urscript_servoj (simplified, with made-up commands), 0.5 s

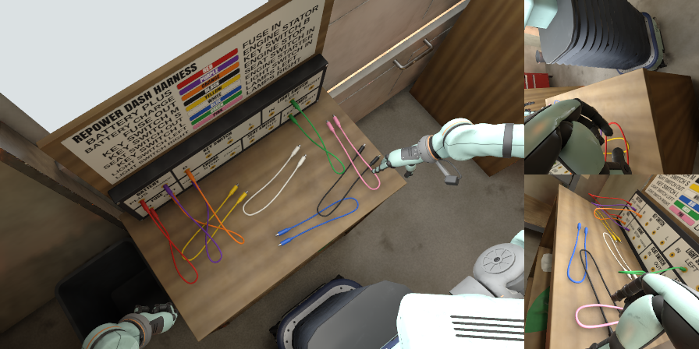R joints 40 109 -52 130 121 -30 -15, 373 -302 73, -7 8 -99, 69 72 1, 48, tips 13 -1 105, 13 82 106, 5 37 62. L joints 58 103 -51 117 138 -70 -96, 444 343 144, 60 3 -80, 52 74 42, 10, tips 14 -23 90, 14 -56 91, 5 -36 63. Torso joints 208. Base. Camera 302 155 1075, 25 -18 -95, -59 -81 0
right: servoj([0.6913, 1.8951, -0.9153, 2.2637, 2.1080, -0.5288, -0.2682])
right: rq_move(104)
right: set_thumb([0.013, -0.001, 0.105])
right: set_index([0.013, 0.082, 0.106])
right: set_middle([0.005, 0.037, 0.062])
left: servoj([1.0111, 1.7911, -0.8893, 2.0358, 2.4151, -1.2187, -1.6701])
left: rq_move(222)
left: set_thumb([0.014, -0.023, 0.090])
left: set_index([0.014, -0.056, 0.091])
left: set_middle([0.005, -0.036, 0.063])
set_torso([0.208])
set_base([0.000, 0.000, 0.0000])

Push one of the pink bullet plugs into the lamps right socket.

right: servoj([0.8218, 1.6212, -0.8411, 2.0299, 1.8145, -0.7953, -0.4467])
right: rq_move(160)
right: set_thumb([0.013, 0.010, 0.106])
right: set_index([0.013, 0.071, 0.108])
right: set_middle([0.005, 0.037, 0.058])
left: servoj([1.0106, 1.7928, -0.8891, 2.0370, 2.4158, -1.2175, -1.6711])
left: set_middle([0.005, -0.037, 0.063])
set_base([0.000, 0.000, -0.0001])
